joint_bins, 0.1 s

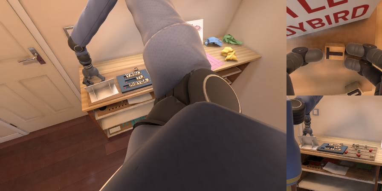R joints -62 141 25 99 -42 14 103, 764 -439 27, 1 0 -100, 76 65 0, 38, tips 0 -31 159, 15 29 161, -15 29 160. Torso joints 740. Base. Head -59 51. Camera 97 -73 709, 32 -54 -78, -86 -52 0

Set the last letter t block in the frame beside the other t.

128 128 128 128 128 128 128 55 128 131 128 128 125 128 128 125 128 128 128 128 128 128 128
